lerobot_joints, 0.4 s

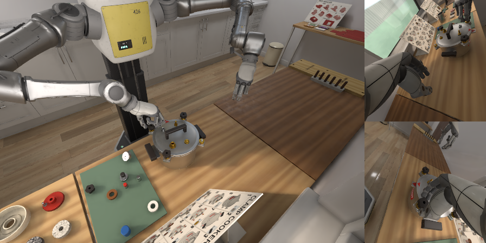R joints 63 69 -90 137 44 -37 33, 470 -127 161, 0 0 -100, 42 91 0, 32, tips 15 26 134, 26 75 135, 7 74 135, -11 43 64. L joints 72 80 -83 118 90 -35 -2, 603 270 232, 0 0 -100, -57 82 0, 32, tips 15 -27 135, 26 -74 136, 7 -75 136, -11 -43 71. Torso joints 800. Base. Camera 957 -342 703, -55 44 -71, 61 79 2
{"right_j1.pos": 62.8, "right_j2.pos": 68.8, "right_j3.pos": -90.1, "right_j4.pos": 137.1, "right_j5.pos": 43.6, "right_j6.pos": -37.2, "right_j7.pos": 32.8, "right_grip.pos": 31, "right_thumb_x.pos": 14.5, "right_thumb_y.pos": 25.9, "right_thumb_z.pos": 134.2, "right_index_x.pos": 26.3, "right_index_y.pos": 74.7, "right_index_z.pos": 135.4, "right_middle_x.pos": 6.8, "right_middle_y.pos": 73.9, "right_middle_z.pos": 135.2, "right_ring_x.pos": -10.6, "right_ring_y.pos": 43.3, "right_ring_z.pos": 64.2, "left_j1.pos": 72.1, "left_j2.pos": 79.8, "left_j3.pos": -83.0, "left_j4.pos": 118.3, "left_j5.pos": 90.0, "left_j6.pos": -34.7, "left_j7.pos": -2.2, "left_grip.pos": 31, "left_thumb_x.pos": 14.6, "left_thumb_y.pos": -26.7, "left_thumb_z.pos": 134.5, "left_index_x.pos": 25.6, "left_index_y.pos": -74.3, "left_index_z.pos": 135.9, "left_middle_x.pos": 7.0, "left_middle_y.pos": -74.8, "left_middle_z.pos": 135.5, "left_ring_x.pos": -10.8, "left_ring_y.pos": -43.4, "left_ring_z.pos": 71.4, "t1.pos": 800.1, "forward.pos": 0.0, "left.pos": 0.0, "turn_left.pos": 0.0}

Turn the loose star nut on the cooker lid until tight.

{"right_j1.pos": 66.2, "right_j2.pos": 68.8, "right_j3.pos": -92.9, "right_j4.pos": 136.0, "right_j5.pos": 49.3, "right_j6.pos": -33.8, "right_j7.pos": 25.3, "right_grip.pos": 39, "right_thumb_x.pos": 13.6, "right_thumb_y.pos": 21.0, "right_thumb_z.pos": 134.3, "right_index_x.pos": 25.4, "right_index_y.pos": 78.6, "right_index_z.pos": 135.4, "right_middle_x.pos": 6.8, "right_middle_y.pos": 79.7, "right_middle_z.pos": 135.2, "right_ring_x.pos": -10.6, "right_ring_y.pos": 43.1, "right_ring_z.pos": 70.8, "left_j1.pos": 72.1, "left_j2.pos": 79.8, "left_j3.pos": -83.0, "left_j4.pos": 118.3, "left_j5.pos": 90.0, "left_j6.pos": -34.7, "left_j7.pos": -2.3, "left_grip.pos": 30, "left_thumb_x.pos": 14.4, "left_thumb_y.pos": -26.8, "left_thumb_z.pos": 134.5, "left_index_x.pos": 25.7, "left_index_y.pos": -74.2, "left_index_z.pos": 135.9, "left_middle_x.pos": 7.0, "left_middle_y.pos": -74.7, "left_middle_z.pos": 135.5, "left_ring_x.pos": -10.8, "left_ring_y.pos": -43.4, "left_ring_z.pos": 71.5, "t1.pos": 800.2, "forward.pos": 0.0, "left.pos": -0.1, "turn_left.pos": 0.0}
